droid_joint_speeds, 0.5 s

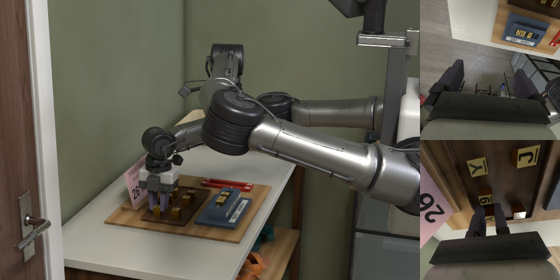R joints 85 9 -97 48 -88 80 -51, 683 -88 44, 0 0 -100, -100 1 0, 19. L joints 107 17 -87 95 107 -97 79, 479 3 297, 0 0 -100, 0 -100 0, 94. Torso joints 293. Camera 91 1529 815, 25 -91 -32, -96 -27 1

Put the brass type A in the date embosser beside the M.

[0.17, 0.18, 0.04, 0.36, 0.05, 0.15, 0.16, 0.90, 0.00, 0.00, 0.00, 0.00, 0.00, 0.00, 0.00, 0.00, 0.000]
